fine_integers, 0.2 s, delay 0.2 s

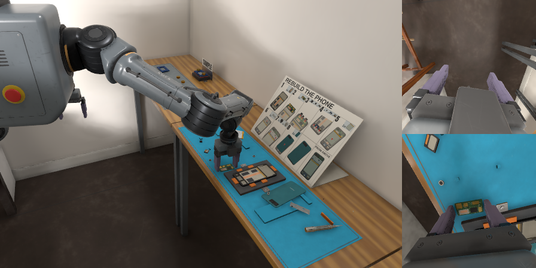R 78 -650 835, 0 0 -100, 16 -99 0, 68. L 463 -22 893, 0 0 -100, 0 -100 0, 94. Base. Camera -787 -368 1572, 82 -17 -55, -18 -98 3
7759,-65018,83493,31278,2590,4,6761,46308,-2238,89338,-31416,1,-1,9400,0,0,0

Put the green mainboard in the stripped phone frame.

7758,-65023,83504,31274,2585,6,6195,46310,-2241,89343,-31417,8,-6,9400,6,3,0
